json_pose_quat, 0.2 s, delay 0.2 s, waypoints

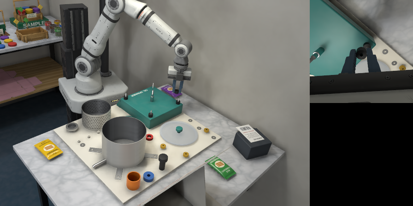R 465 319 145, 0 0 -100, 54 84 -1, 21. Base. Camera 1457 -464 872, -70 46 -55, 50 86 9
{"arm": {"position": [0.465, 0.319, 0.145], "rotation": [0.002, -0.283, -0.959, 0.003], "gripper": 0.021}, "base": [0.000, 0.000, 0.000]}

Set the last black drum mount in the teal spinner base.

{"arm": {"position": [0.412, 0.305, 0.148], "rotation": [0.002, -0.268, -0.963, 0.003], "gripper": 0.015}}
